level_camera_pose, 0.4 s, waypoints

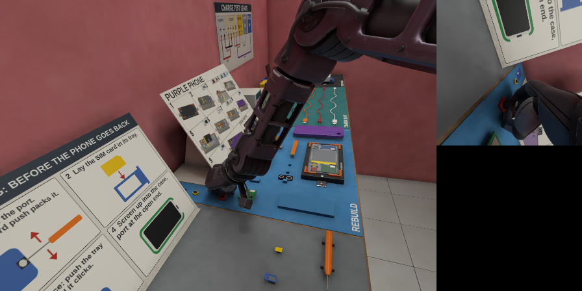R -32 398 507, 15 86 48, -95 0 31, 0, tips 15 33 91, 17 42 91, 5 37 59, -8 34 52, -18 33 48. Base. Camera 1201, -5 45 89, 99 12 0
R492600377515586548405500531000t500500500i500500500m500500500r500500500l500500500 B500500500

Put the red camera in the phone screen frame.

R491600373515586548405500531000t501503499i500498499m500500499r499501499l500501500
